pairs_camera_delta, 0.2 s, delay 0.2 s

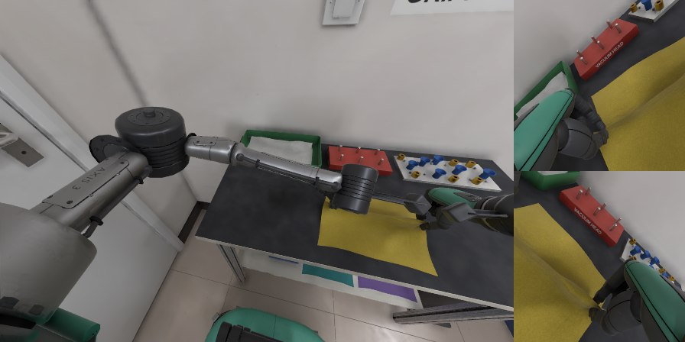R 408 122 425, 6 69 72, 14 -72 68, 0, tips 14 33 124, 18 45 124, 7 45 63, -10 43 56, -22 42 51. L 206 90 471, 4 68 73, -31 70 -64, 0, tips 16 -42 122, 16 -55 124, 6 -45 62, -10 -43 56, -22 -42 51. Base. Head 14 35. Camera 445, -5 -68 -73

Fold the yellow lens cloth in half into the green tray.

R: position x=-1 y=-20 z=-13 rotation rx=+0.1 ry=-1.0 rz=-0.7 thumb thumb_x=+3 thumb_y=+19 thumb_z=-6 index index_x=+3 index_y=-17 index_z=-9 middle middle_x=+0 middle_y=+0 middle_z=+0 ring ring_x=+0 ring_y=+0 ring_z=-1 little little_x=+1 little_y=-1 little_z=+0 | L: position x=+0 y=-16 z=-17 rotation rx=+0.1 ry=+0.9 rz=+0.9 thumb thumb_x=+1 thumb_y=-13 thumb_z=-5 index index_x=+2 index_y=+14 index_z=-6 middle middle_x=+0 middle_y=+1 middle_z=+1 ring ring_x=+0 ring_y=+0 ring_z=+0 little little_x=+0 little_y=+0 little_z=+0 | base forward=+0 left=+0 turn_left=+0.0
